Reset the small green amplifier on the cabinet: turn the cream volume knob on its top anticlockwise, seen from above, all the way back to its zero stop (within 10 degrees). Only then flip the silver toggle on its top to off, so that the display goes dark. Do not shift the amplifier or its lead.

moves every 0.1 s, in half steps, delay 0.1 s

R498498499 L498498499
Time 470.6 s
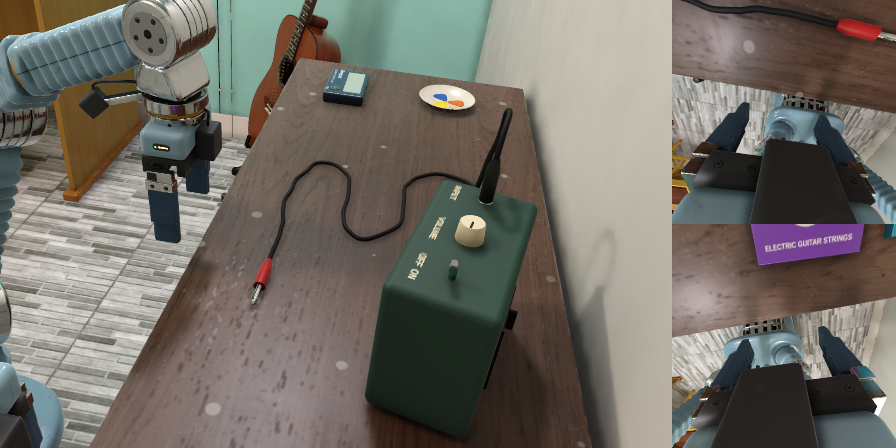C536 R447616310500600500485500401094e378598309 L463616411500600500485500401094e399599435

R497492501 L497492501
R497482501e502486501 L497482501e501486498
R497466501e500468500 L499466502e500468500
R498452499e502456501 L498452499e503456499
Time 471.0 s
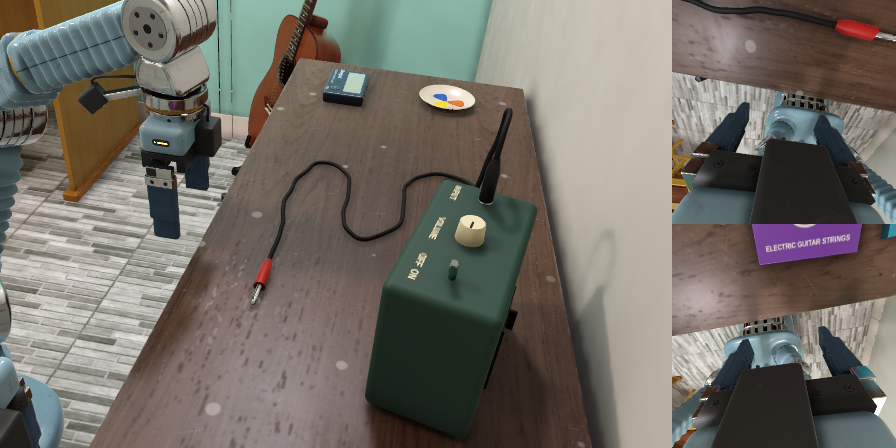C536 R447613310500600500485500401094e379595309 L463613411500600500485500401094e399596435

R500442500e509456504 L498442499e503454493
R500444500e507456503 L500444500e502454492
R500448500e504454502 L500448500e500454496
R497450501e501454503 L497450501e499454497
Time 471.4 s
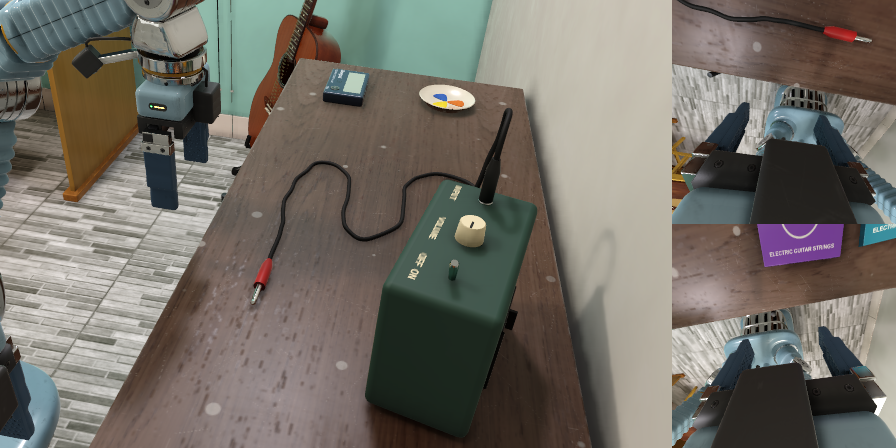C536 R447603310500600500485500401094e380588310 L463604411500600500485500401094e400589434

R497452501e500454500 L497452501e500454500
R497452501e500454500 L498452499e503456504
R498452499e502454501 L498450499e502454501
R497450501e502454501 L499450502e501454498
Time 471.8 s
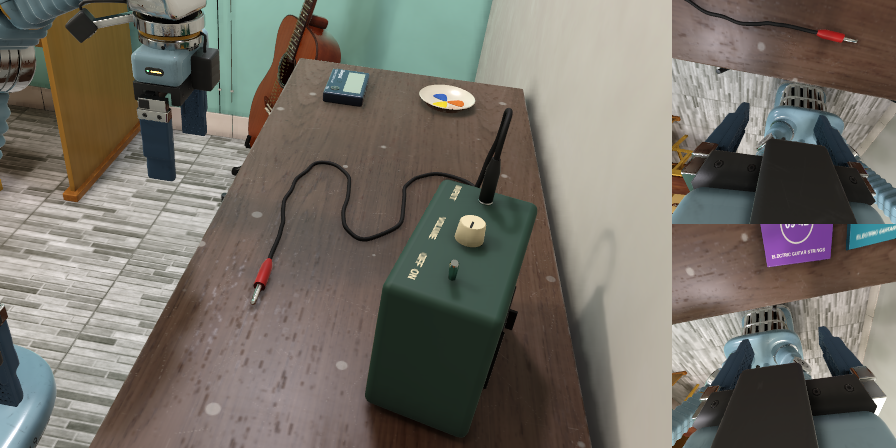C536 R447594310500600500485500401094e380579310 L463594410500600500485500401094e400579434

R497456501e498454499 L498456499e503456504
R498468499e494458495 L498468499e499458511
R500484500 Le497476507
L497494501
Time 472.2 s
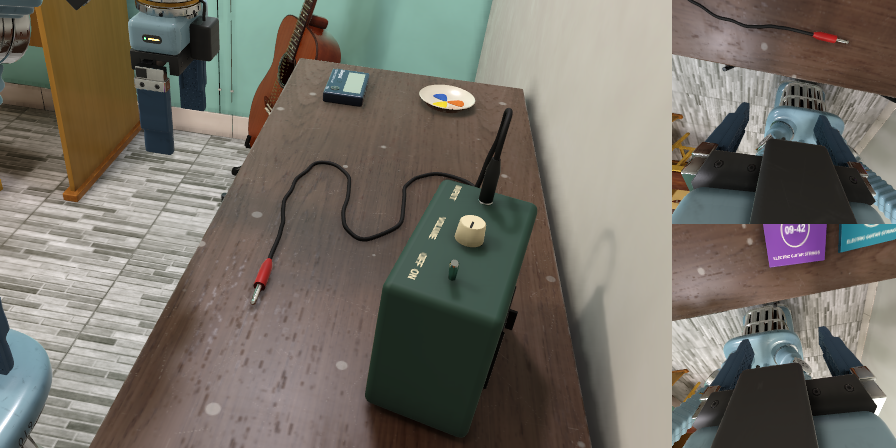C536 R447586310500600500485500401094e379569310 L463587411500600500485500401094e399570435

hold
hold
hold
hold
L512492494496504494460
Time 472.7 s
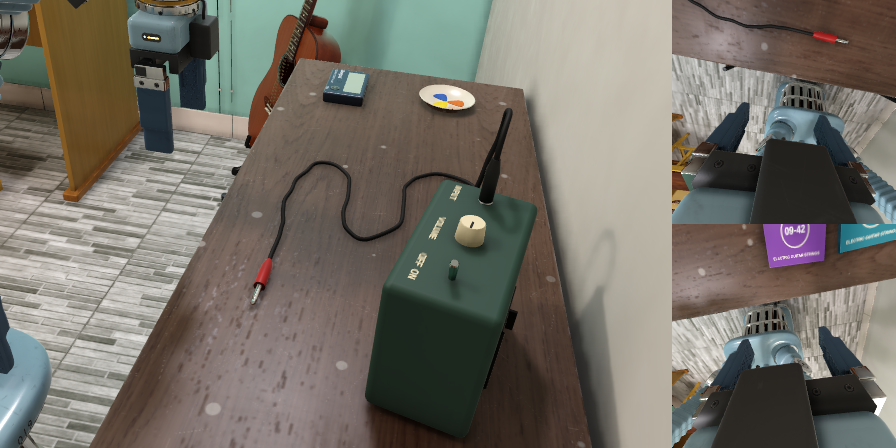C536 R447586310500600500485500401094e379568309 L463587411500600500485500401094e399569435

L527488486493506488460
L552484476488512479460
L575480465482518469467
L593474458477522460500
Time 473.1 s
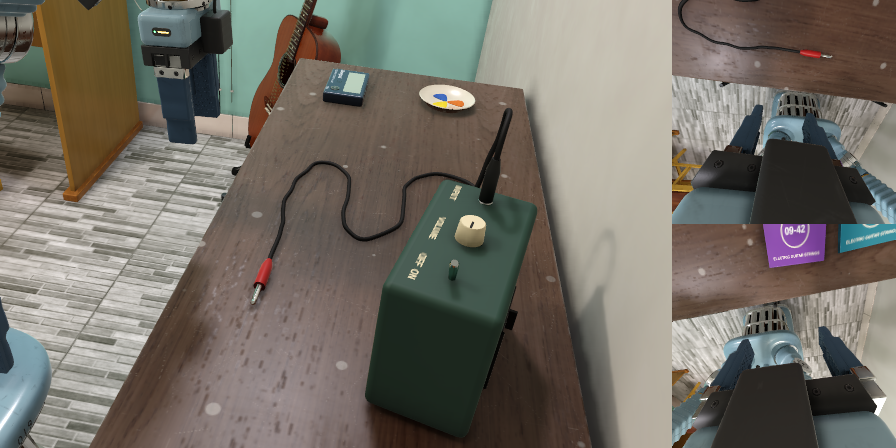C536 R447586310500600500485500401094e379568309 L473584406513599492476495403044e402570434

L605472453474524457500
L610470451473524454500
L610472451473524454500
L606472451473524454500
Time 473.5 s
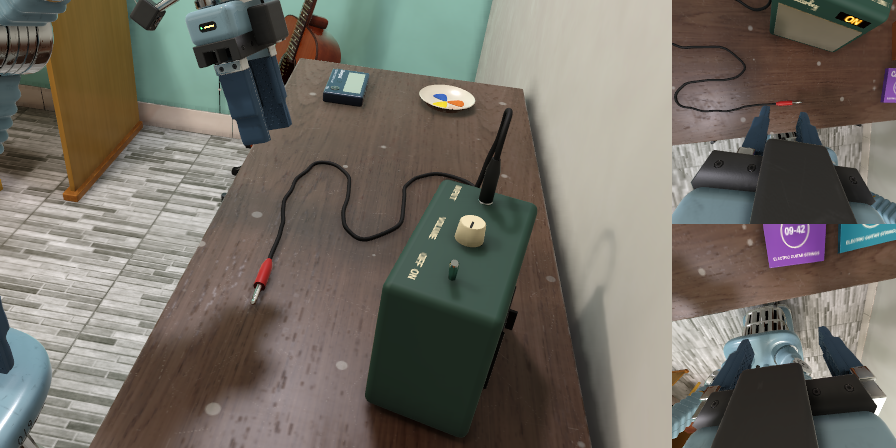C536 R447586310500600500485500401094e379568309 L492580398535590473460488409040e407572432

L604474450473524454500
L597476451473524454500
L591478453472526451500
L581480452472526453500
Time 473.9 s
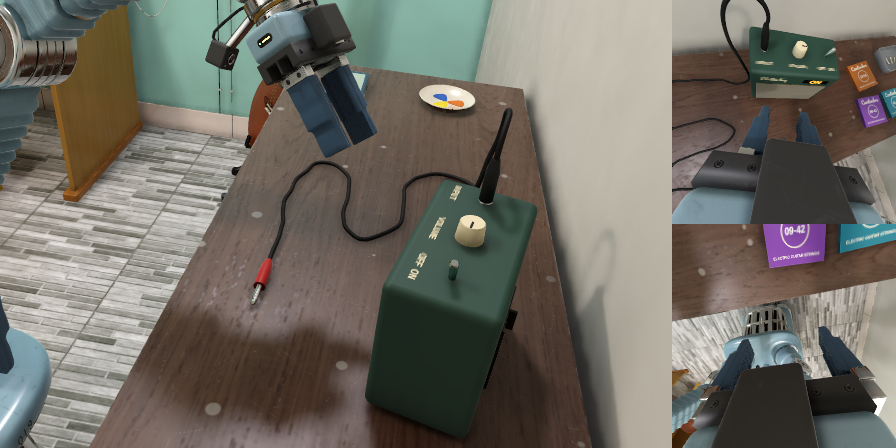C536 R447586310500600500485500401094e379568309 L512576387553569451441488420040e413575432

L574484453473524454500
L558488457474522457500
L544490464477520460500
L528494474481516471500
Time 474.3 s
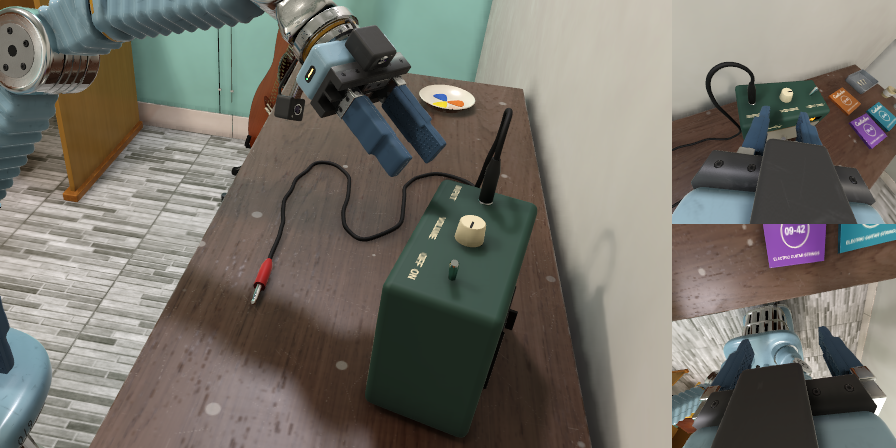C536 R447586310500600500485500401094e379568309 L527573378560539430425497434040e419579437

L515496483487510481500
L504496491
L499494497498502495500
L498496499
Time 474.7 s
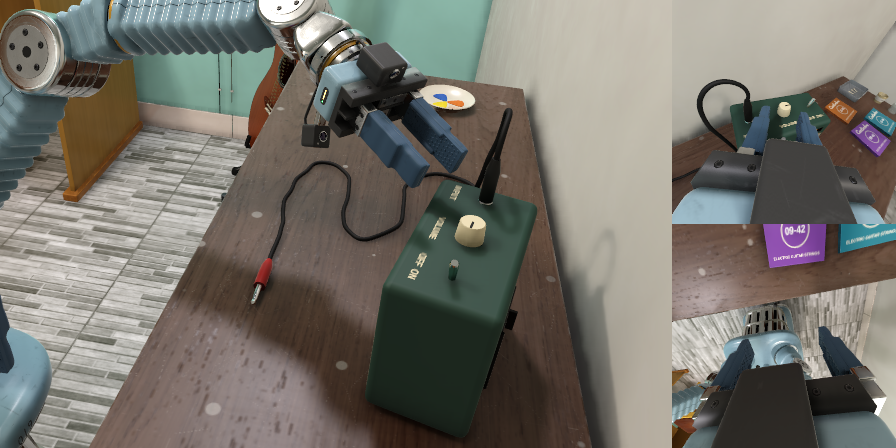C536 R447586310500600500485500401094e379568309 L530573375560530425422500437040e421580438

hold
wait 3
L496494500
hold
hold
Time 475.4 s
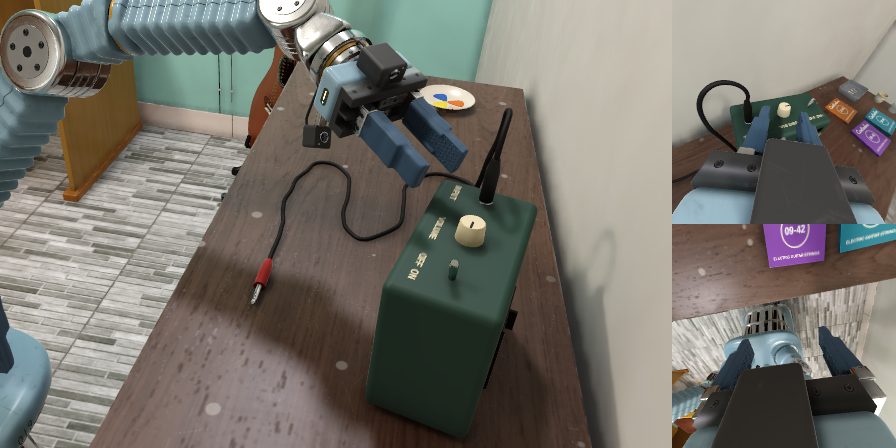C536 R447586310500600500485500401094e379568309 L530573375560529425422500438040e421580439

hold
L505502489
L513508477501502503500
L521516466503502504500
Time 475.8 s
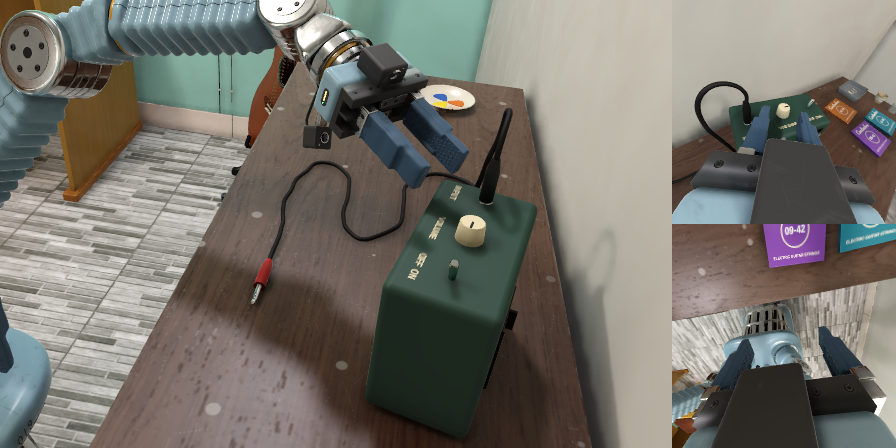C536 R447586310500600500485500401094e379568309 L530574374559529425422500438040e421580438

L525518461505502504500
L525520461
L524518465504502502500
L517512475
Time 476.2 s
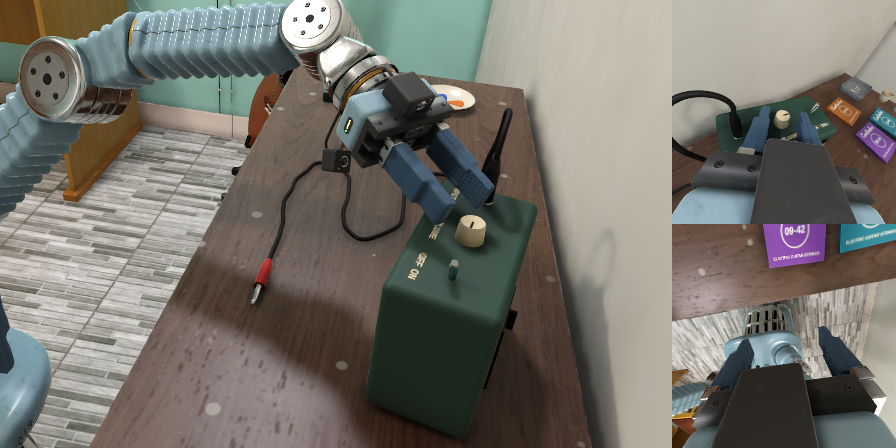C536 R447586310500600500485500401094e379568309 L536578366557533425421499439040e428585431

L510506483
hold
L499498497
hold
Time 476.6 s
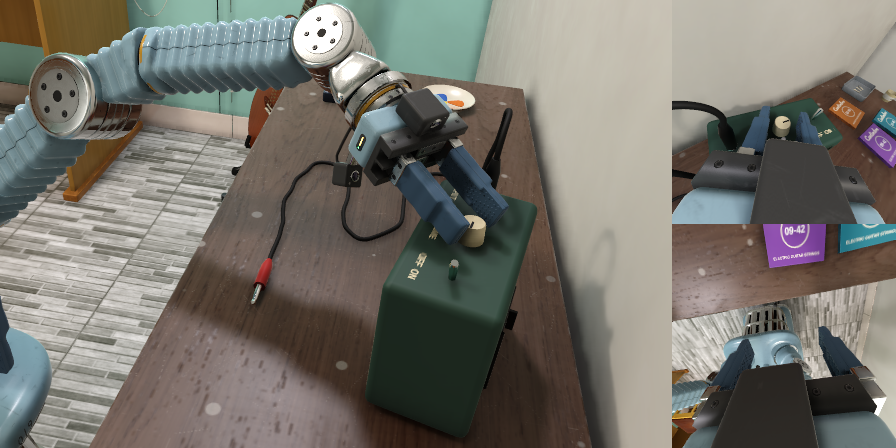C536 R447586310500600500485500401094e378568309 L538580363557534425420500439040e432588428

L498498499500500500483
hold
hold
hold
hold
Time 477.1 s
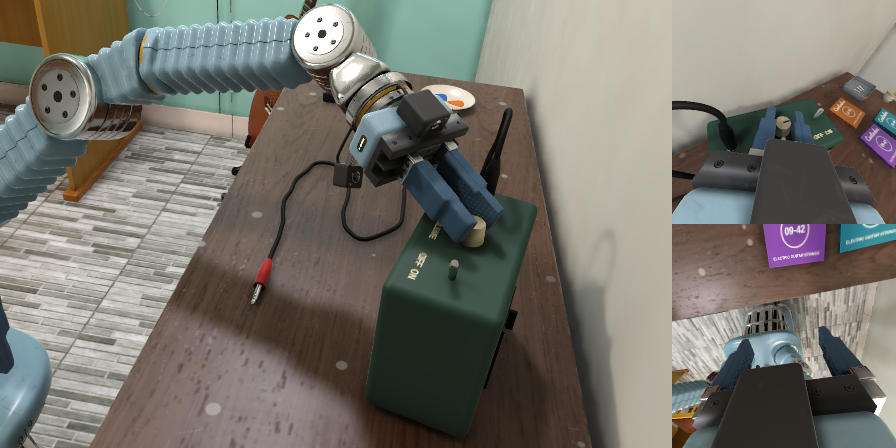C536 R447586310500600500485500401094e378568309 L538580363557534425421500439025e432588427

hold
L497496501500486500500
L499496502500472500500
L501498503502456501500
L501498503502446501500
